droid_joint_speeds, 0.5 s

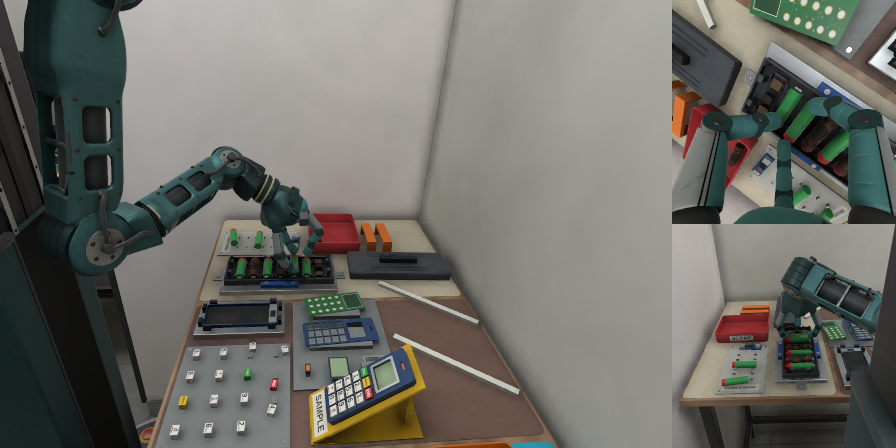R joints -50 -19 123 -49 -67 -122, 344 132 47, 34 -1 -94, -94 6 -34, 44, tips 0 -12 144, 34 20 153, -34 20 153. Torso joints 743. Base. Camera 280 -575 496, 17 87 -46, 99 -16 5

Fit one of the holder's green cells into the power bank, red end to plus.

[0.01, 0.01, -0.14, -0.04, 0.09, 0.10, 0.80, 0.000, 0.000, 0.000, 0.000, 0.000, 0.000, 0.000, 0.000, 0.000, -0.001, 0.000, 0.000, 0.000]
